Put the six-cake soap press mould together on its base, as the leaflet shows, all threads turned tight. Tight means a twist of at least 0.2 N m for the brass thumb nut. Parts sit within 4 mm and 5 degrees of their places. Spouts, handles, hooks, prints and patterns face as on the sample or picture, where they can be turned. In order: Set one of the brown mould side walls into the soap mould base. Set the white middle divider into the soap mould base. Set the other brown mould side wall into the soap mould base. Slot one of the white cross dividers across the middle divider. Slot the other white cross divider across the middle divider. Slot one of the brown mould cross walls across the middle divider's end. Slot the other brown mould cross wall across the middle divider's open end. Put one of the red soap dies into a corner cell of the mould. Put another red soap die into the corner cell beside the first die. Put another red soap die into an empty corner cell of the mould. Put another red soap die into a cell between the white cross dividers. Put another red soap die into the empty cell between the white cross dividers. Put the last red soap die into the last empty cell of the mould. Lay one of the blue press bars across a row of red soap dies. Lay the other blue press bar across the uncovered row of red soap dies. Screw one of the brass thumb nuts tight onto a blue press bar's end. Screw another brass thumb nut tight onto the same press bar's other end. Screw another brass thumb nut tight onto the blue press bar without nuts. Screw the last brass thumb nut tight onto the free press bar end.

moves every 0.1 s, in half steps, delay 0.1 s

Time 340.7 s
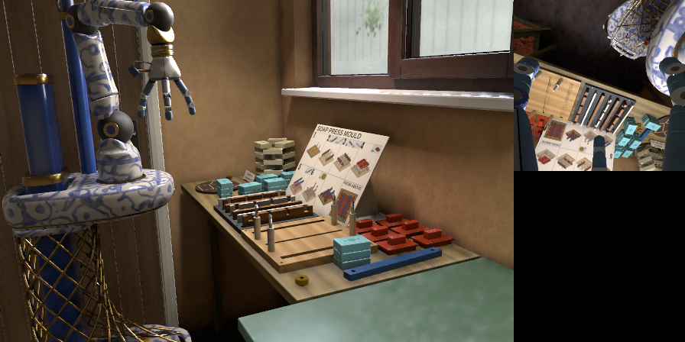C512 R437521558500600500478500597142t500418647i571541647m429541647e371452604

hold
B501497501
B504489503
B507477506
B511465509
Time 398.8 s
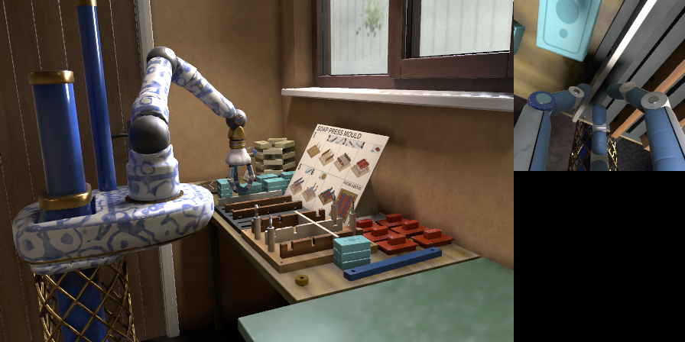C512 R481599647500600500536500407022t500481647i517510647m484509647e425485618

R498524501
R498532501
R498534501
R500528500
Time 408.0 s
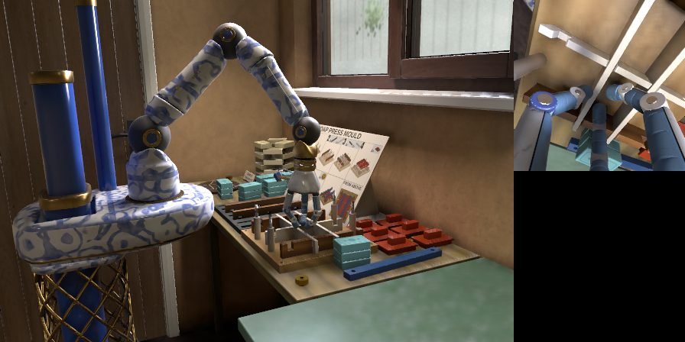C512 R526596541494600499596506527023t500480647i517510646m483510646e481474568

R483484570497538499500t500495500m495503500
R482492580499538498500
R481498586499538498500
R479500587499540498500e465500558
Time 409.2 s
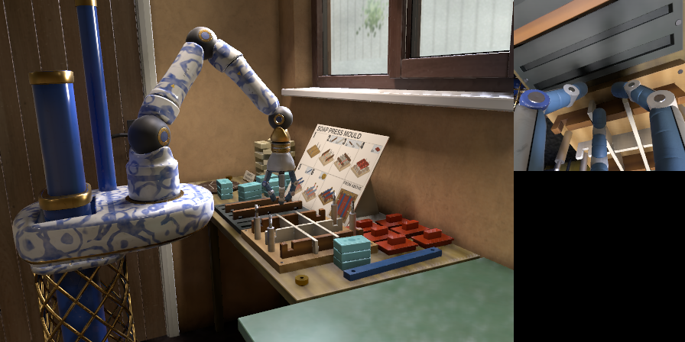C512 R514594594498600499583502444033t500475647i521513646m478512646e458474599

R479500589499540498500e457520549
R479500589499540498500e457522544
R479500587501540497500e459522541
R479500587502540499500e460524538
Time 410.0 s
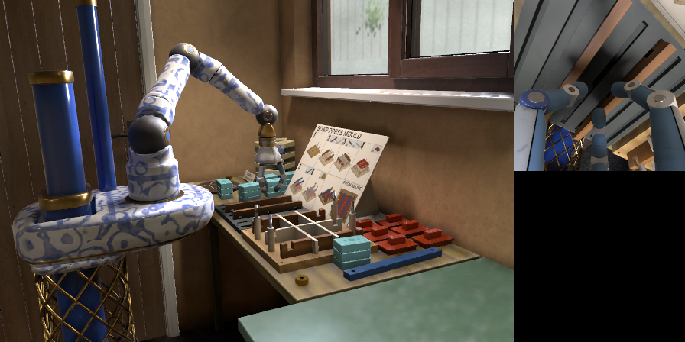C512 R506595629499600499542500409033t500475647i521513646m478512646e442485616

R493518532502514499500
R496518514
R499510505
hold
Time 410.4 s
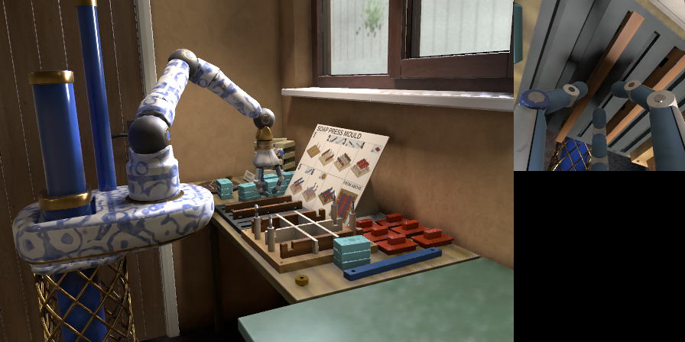C512 R505598633500600500536500407033t500475647i521513646m478512646e441488619

R502500499500502500500
R501500497
R499500498500500500500
R500502500
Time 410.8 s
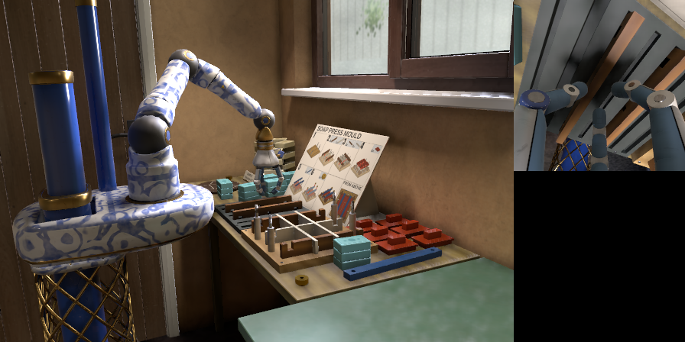C512 R505599633500600500536500407033t500475647i521513646m478512646e442488619

R500512500
R500522500
R500530500
R500532500
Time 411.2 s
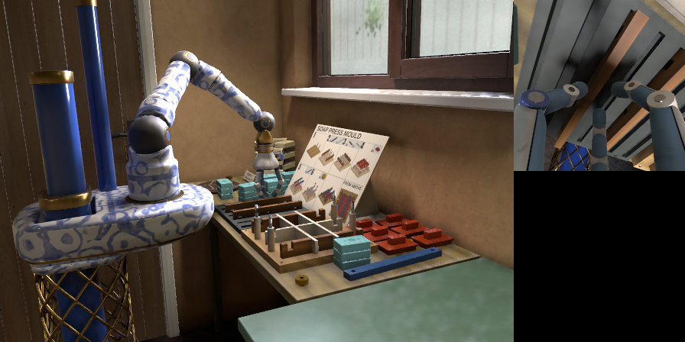C512 R505603634500600500536500407033t500475647i521513646m478512646e443490620

R499528498
R499522498
R500512500
hold
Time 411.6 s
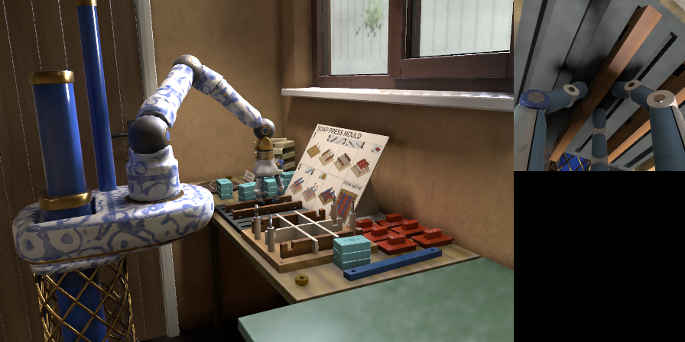C512 R505607633500600500536500407033t500475647i521513646m478512646e444492621

hold
Rt500503500i498499500m502499500
Rt500505500i496498500m504498500
Rt500505500
Rt500505500i496498500m504498500
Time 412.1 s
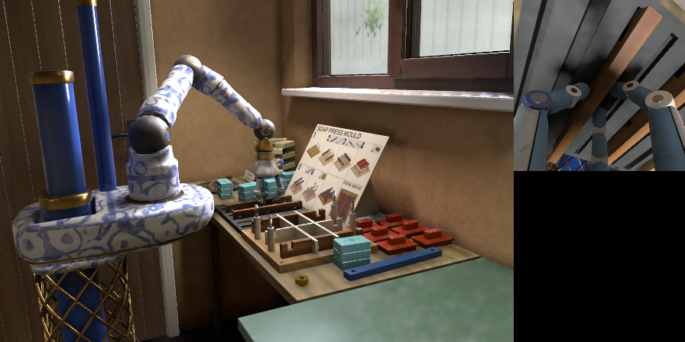C512 R505607634500600500536500407026t500479647i518511646m481511647e445492621

Rt500505500i496497500m504498500
Rt500501500m504498500
Rt500499500i499499500m504497500
Ri501500500m505497500
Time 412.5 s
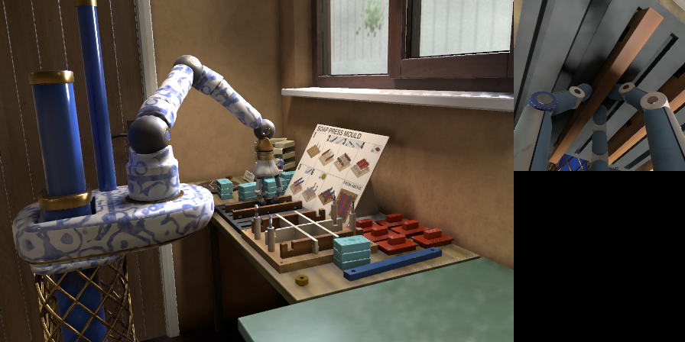C512 R505607634500600500536500407021t500481647i516510647m485509647e445492621

Rm505497500
Rm505496500
Rm506496499
Rm506495499
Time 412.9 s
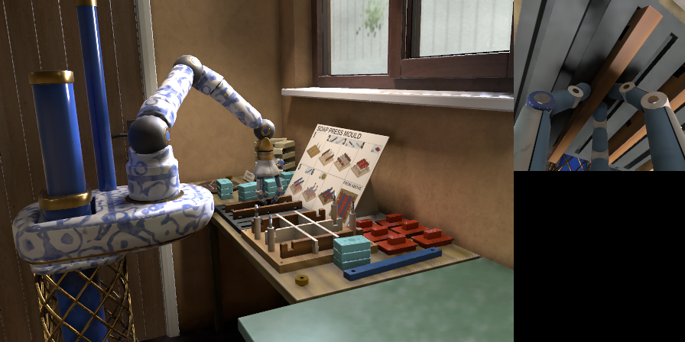C512 R505607633500600500536500407019t500479647i517510647m489508648e445492621

Rm504496499
Rt500509496i491495495m510493493
Rt500517493i482490490m518488487
Rt500522489i477487485m523485481
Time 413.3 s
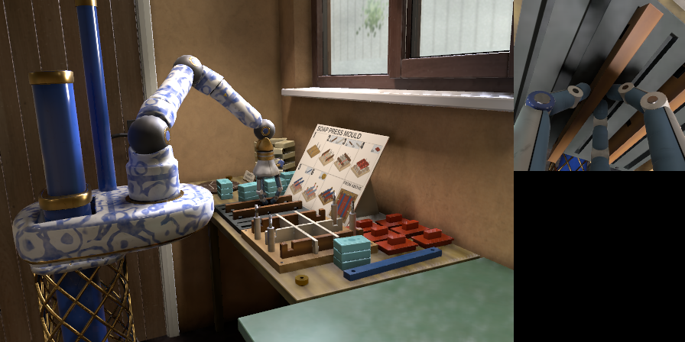C512 R505607634500600500536500407010t500481647i510507643m495507645e445492621

Ri483489489m519485484
Rm519485484
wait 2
R499488498
R499474498500502500500
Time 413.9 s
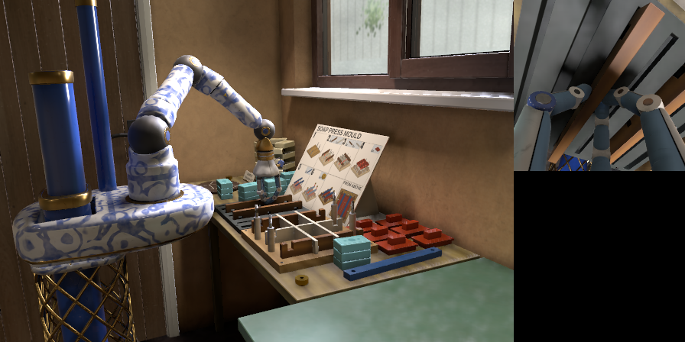C512 R505607633500600500536500407008t500481647i507507643m496506645e444492621

R501462497502508499500
R502454496500516500500e482482492
R505448488500524500500e482480492
R509444476500532500500e486476488
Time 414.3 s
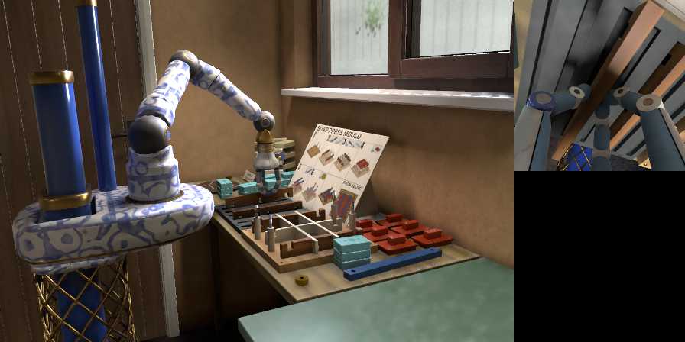C512 R506598632500600500526500403008t500481647i507506643m497506645e441487619

R517452455500536500500e497476483
R523464437498538501500e506482483
R530478424498540501500e517486485
R531486414500540500500e526490485
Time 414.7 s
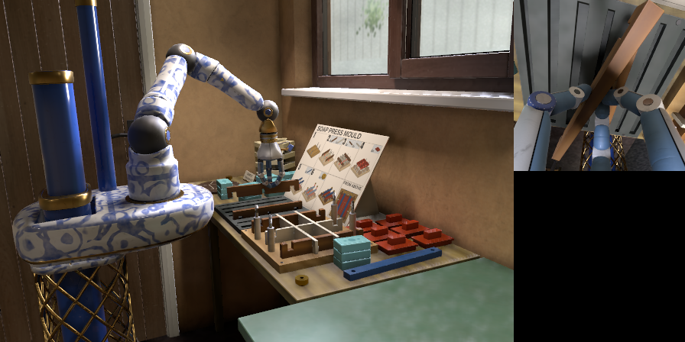C512 R510590620500600500498500400008t500481647i507506643m497506645e442483615

R532492409500540500500
R534494408500540500500
R536494407498540501500
R536492407498538501500
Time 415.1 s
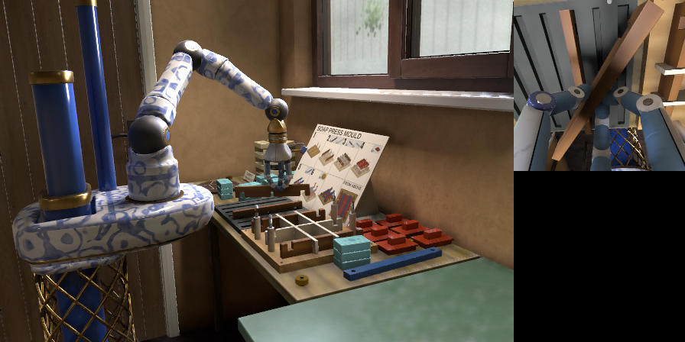C512 R517589601500600501469501405008t500481647i507506643m497506645e450481611

R534492408499538498500
R535494410499540498500e544510488
R539494412498540501500e551518488
R545494415498540501500e556520485
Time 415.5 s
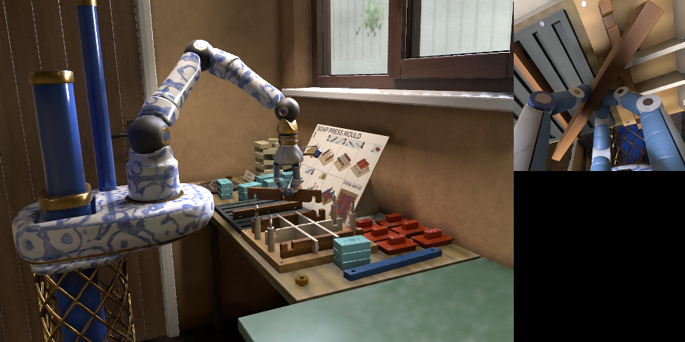C512 R524587582500600500444500417008t500481647i507506643m497506645e459483608

R550494419500538500500e560522480
R555494424499538498500
R560494429499540498500
R566494435500540500500
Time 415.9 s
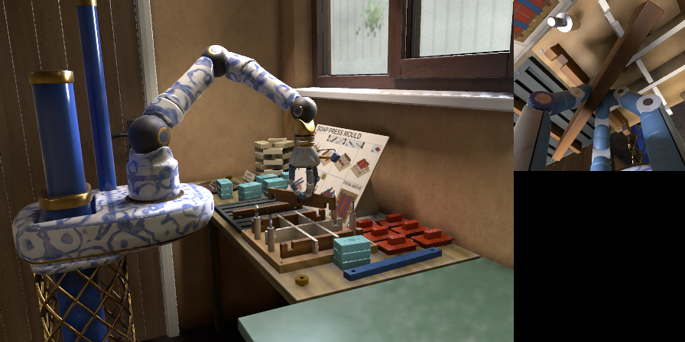C512 R536586566500600500422500437008t500481647i507506643m497506645e472488603

R569496440500538500500
R567500449499534498500
R557506459499528498500
R544512469501522497500
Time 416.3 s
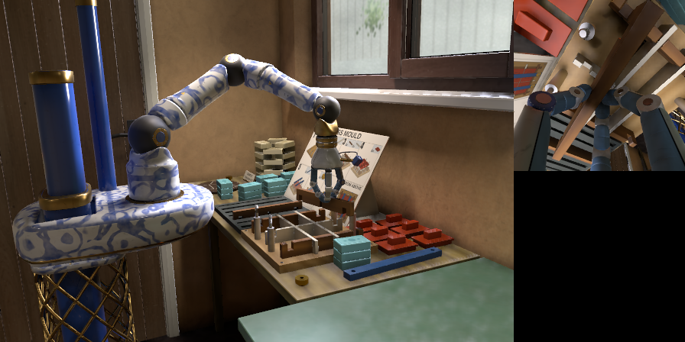C512 R549586555500600500409500458008t500481647i507506643m497506645e485496596

R528518481502514499500
R513516490
R505508497
R500502500499500498500
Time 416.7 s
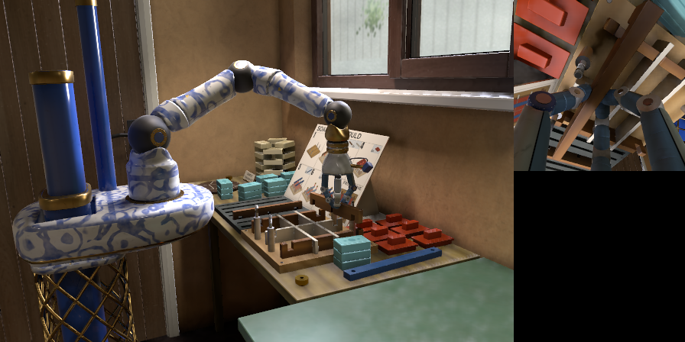C512 R553589552500600500407500464008t500481647i507506643m497506645e489499594

hold
hold
R500504500503502498500
R500510500505504497500
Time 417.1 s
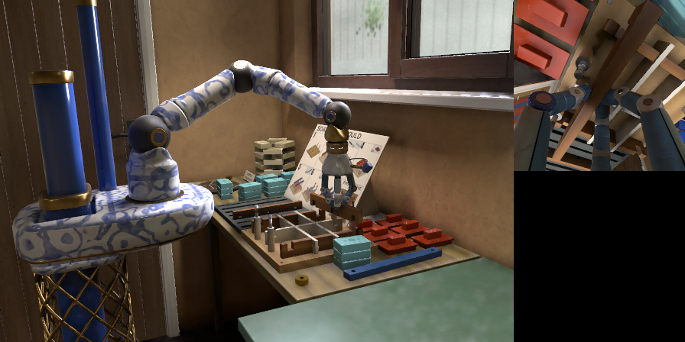C512 R553590552501600501407501464008t500481647i507506643m497506645e489499594

R500514500507504496500m518484485
R501516502507504496500e505506497
R498520501506502499500
R498524501504502500500
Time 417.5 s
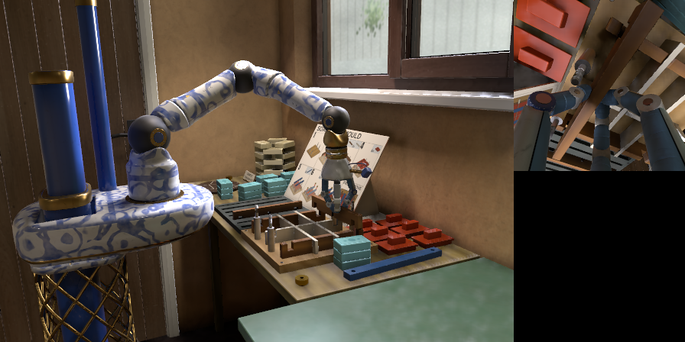C512 R553593553503600505406504467008t500481647i508506643m497506645e490500593

R500524500
R500524500
R500522500
R499522498
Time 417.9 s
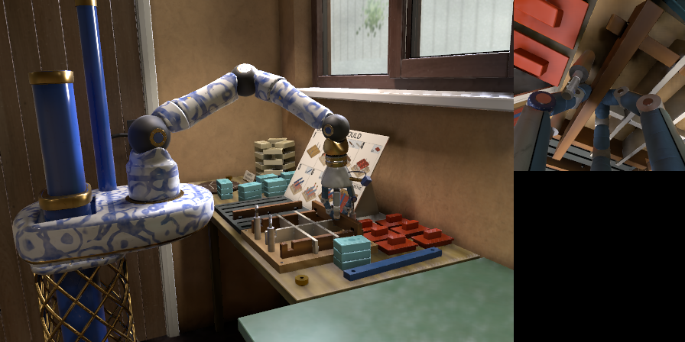C512 R553599553503600506406505468008t500481647i508506643m497506645e492502592

R500520500
R498518501
R500514500
R500512500
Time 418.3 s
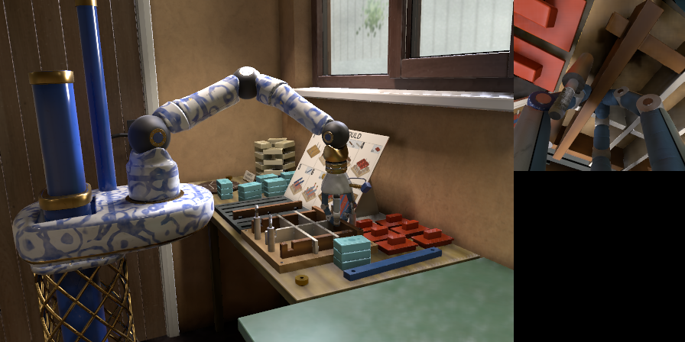C512 R553603553503600506406505468008t500481647i508506643m497506645e493504592

R500506500
hold
hold
R500506500t500511495i492495495m509491493
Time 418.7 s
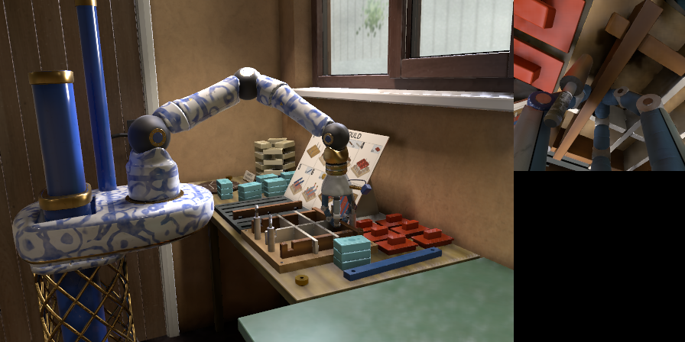C512 R553603553503600506406505468008t500481647i508506643m497506645e493504592

Rt500499500i499500500m500499500
Ri501500500m499500500
R498502501t500499500i501501500m498501500
Rt500499500i502501500
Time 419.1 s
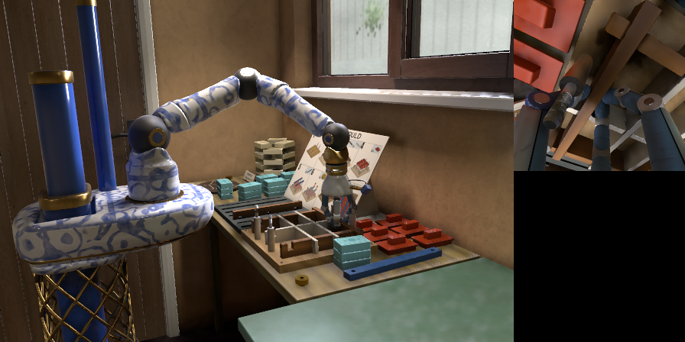C512 R553603553503600506406505467011t500479647i510507643m496507645e493504592

R500498500t500498500m497502500
R500494500t500495499i505503501m488505501
R500492500t500496499i506503502m482506501
R498488501t500499499i507503502m481506501
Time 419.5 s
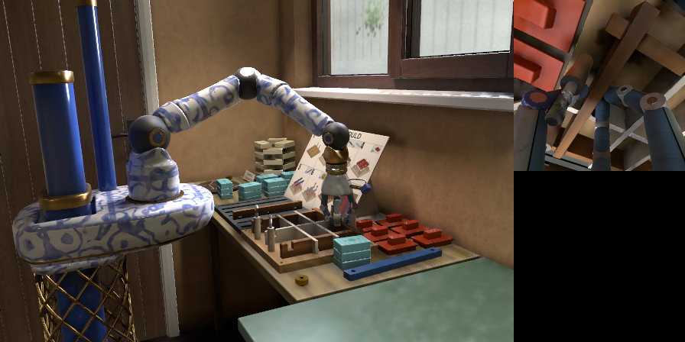C512 R553602552503600506406505468021t500475646i514509644m490510644e493504592

R499486503t500502500i505502502m482505502
R499490503t500503500m485504502
Ri502500501m487502503
hold
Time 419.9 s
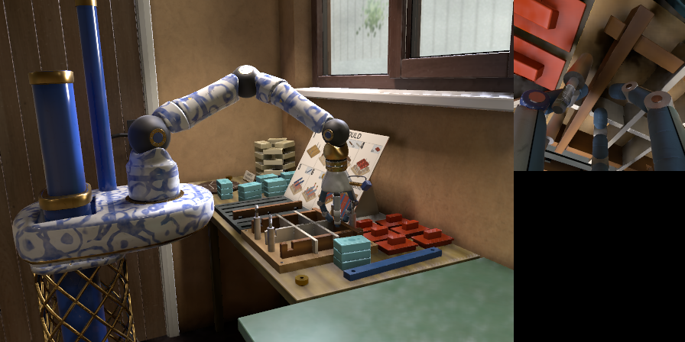C512 R553600552503600506406505468029t500477646i519511646m481513644e492503592

Rm488501504
R498498504
R499488505500498500500m488501504
R499478505m488501504
R500468504500492500500e491488505
